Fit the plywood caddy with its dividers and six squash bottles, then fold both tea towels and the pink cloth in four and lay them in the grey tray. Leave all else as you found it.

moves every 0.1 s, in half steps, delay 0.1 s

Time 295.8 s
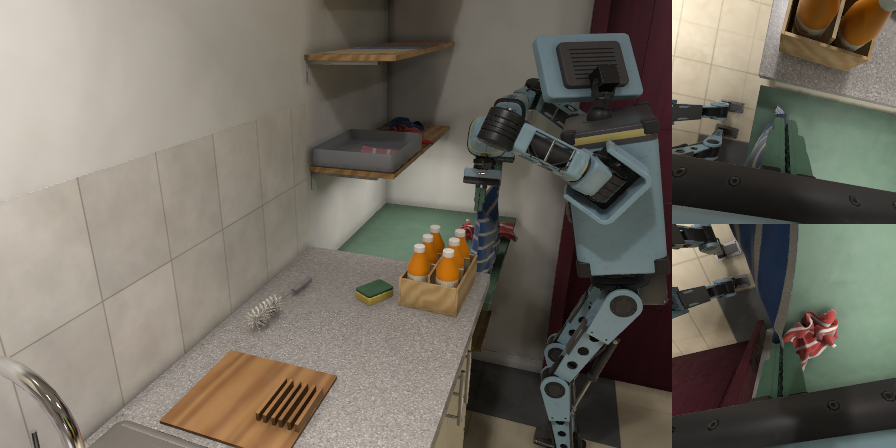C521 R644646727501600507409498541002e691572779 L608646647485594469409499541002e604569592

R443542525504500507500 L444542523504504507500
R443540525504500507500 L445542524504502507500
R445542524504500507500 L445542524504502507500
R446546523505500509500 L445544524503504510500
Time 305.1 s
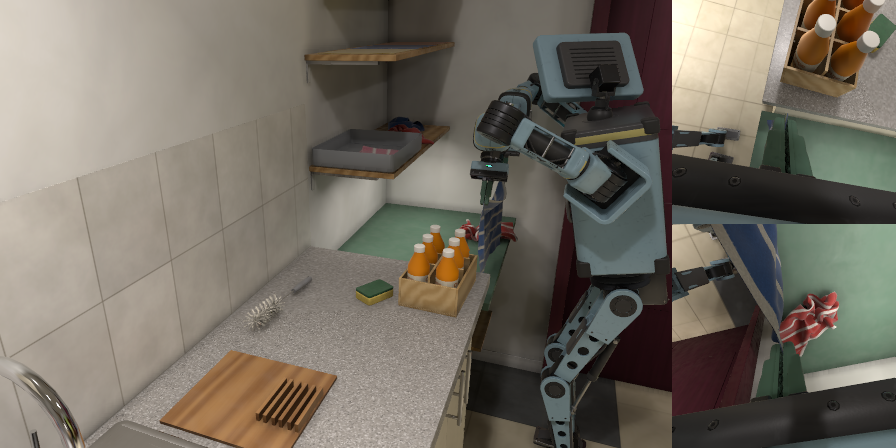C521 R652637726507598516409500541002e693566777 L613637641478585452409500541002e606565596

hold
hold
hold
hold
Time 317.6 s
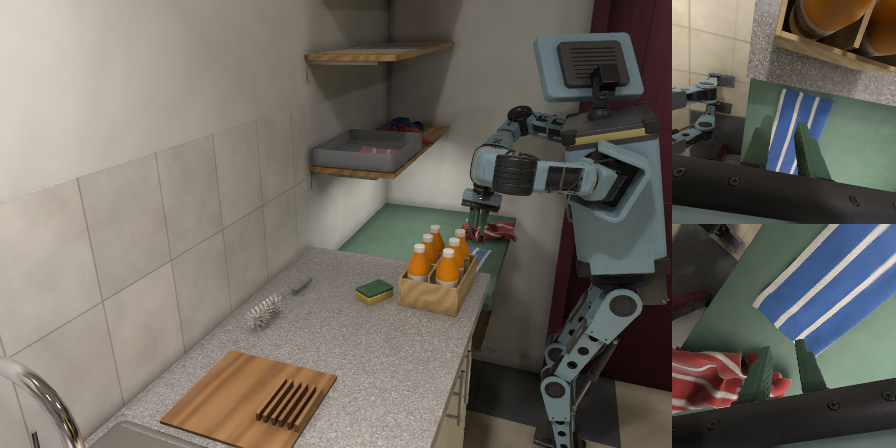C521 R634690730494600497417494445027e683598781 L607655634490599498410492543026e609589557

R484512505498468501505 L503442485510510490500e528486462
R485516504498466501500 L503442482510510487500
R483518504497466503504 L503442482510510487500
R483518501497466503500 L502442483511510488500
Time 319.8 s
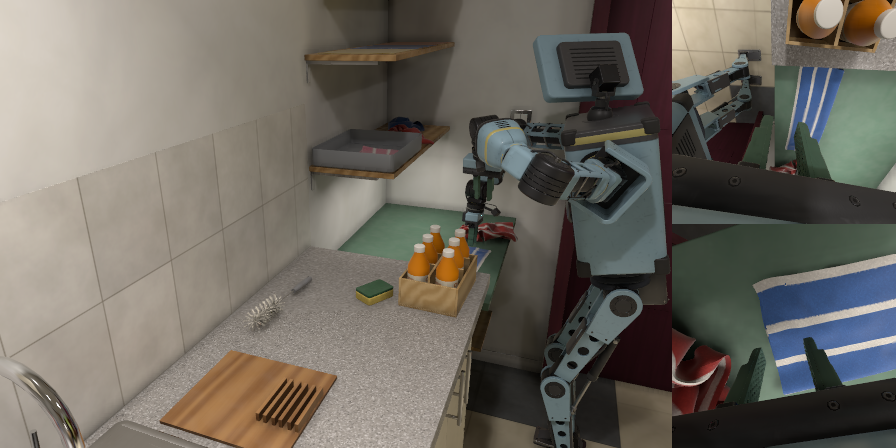C521 R630711731495599490454489412044e679612778 L608627626509599514418500557026e619588544

R502520499
R500512500
R500512500
hold
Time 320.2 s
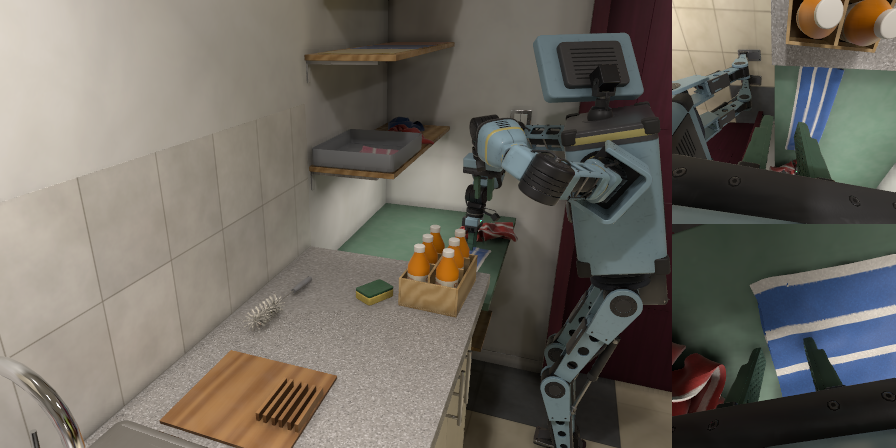C521 R630713731495599491454489412044e678613777 L608626626509599514418500557026e619588544

R500512500
hold
hold
R500508500
R500502500498502501496
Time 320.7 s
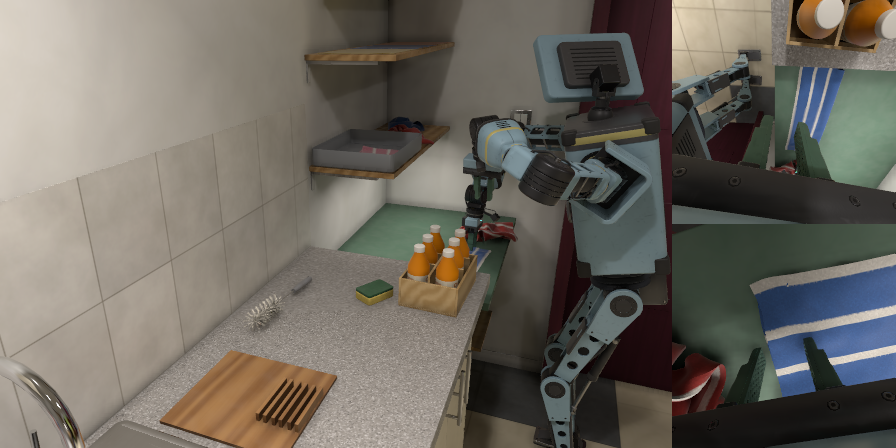C521 R630713731496600491454490412044e678613777 L608627626510599514418500557026e619588544

R499502498497502503500
R498502494494500502492
R496502493
R496502493495500504494
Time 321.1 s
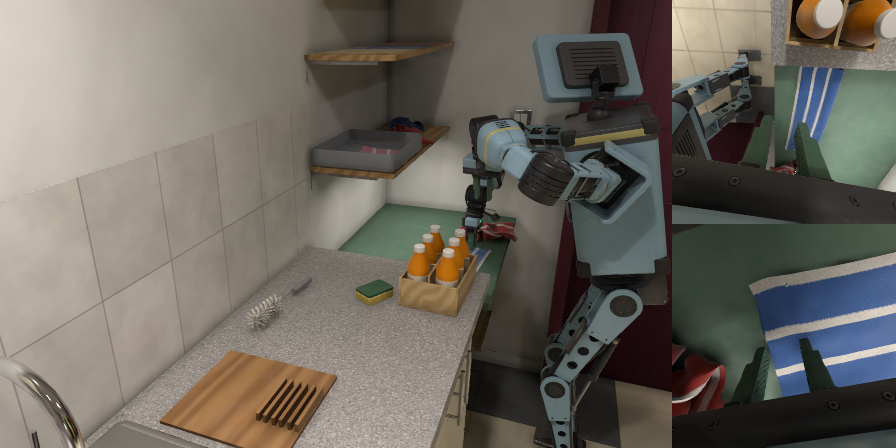C521 R630713731495599490453489412036e678613778 L608626626509599514418500557026e619588544

R495502491495500504500
R496502493494500502492
R495502491493500504500
R495502494493500504496
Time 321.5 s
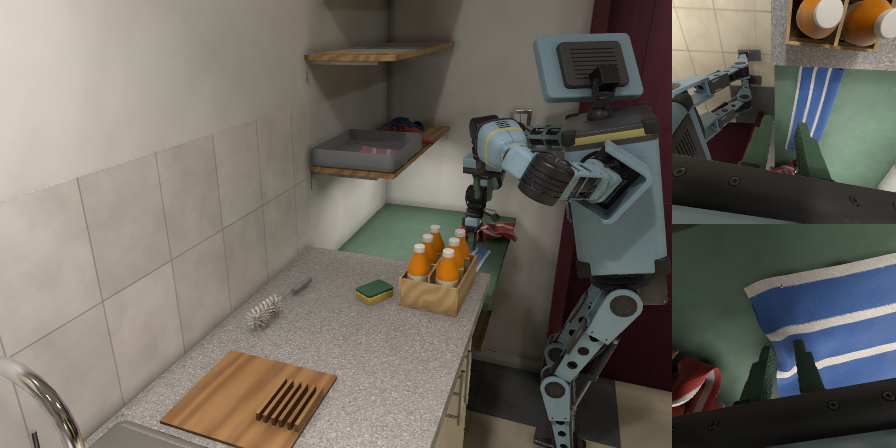C521 R630713730493599487454486413023e679614778 L608626626509599514418500557026e619588544

R496502493491500505500
R496502493491500505494
R495502494489500506500
R495502494488500507495
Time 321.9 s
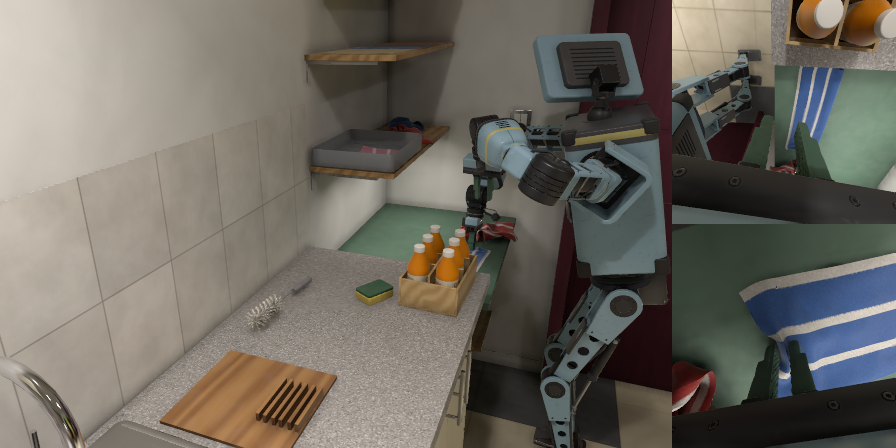C521 R629713728490598481454479414013e681615780 L608626626509599514418500557026e619588544

R495502494489500506500
R498500494
hold
hold
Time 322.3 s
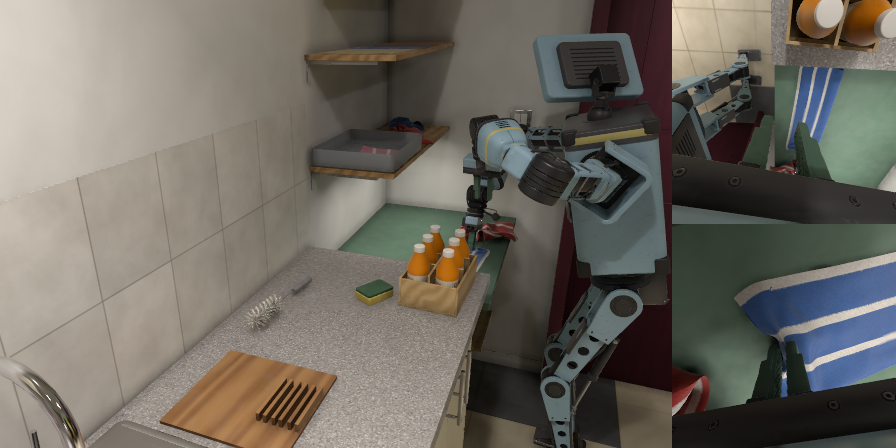C521 R628713727487596476455473415007e683616781 L608627626509599514418500557026e619588544

hold
R499500498498500501495
hold
R500502500
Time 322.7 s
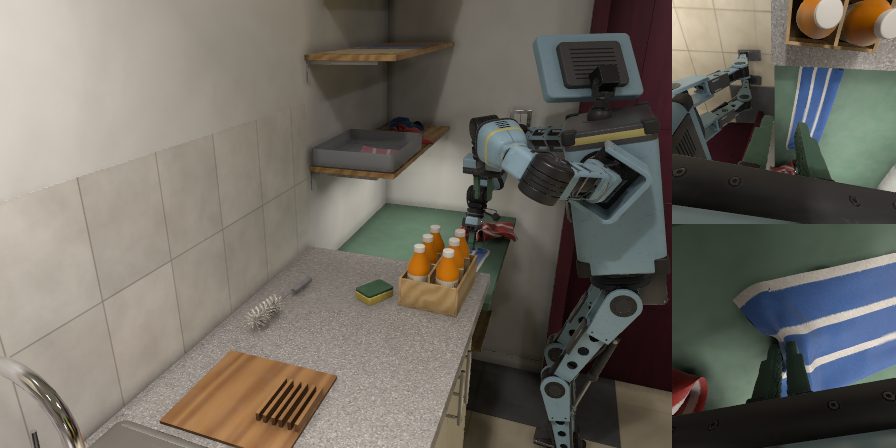C521 R628713727487596475455472415004e683617781 L608626626509599514418500557026e619588544

hold
hold
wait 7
R499490498502500499500
R498478494503500497500
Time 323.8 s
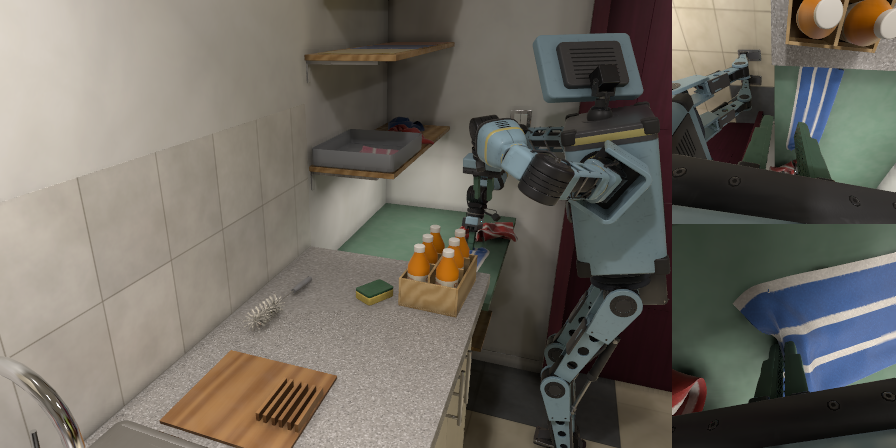C521 R628713727487596476455472415004e683616781 L608627626509599514418500557026e619588544

R493464488503498497500
R490454482505500496500e482466491
R487452475507500496500e473462483
R485454469507500496500
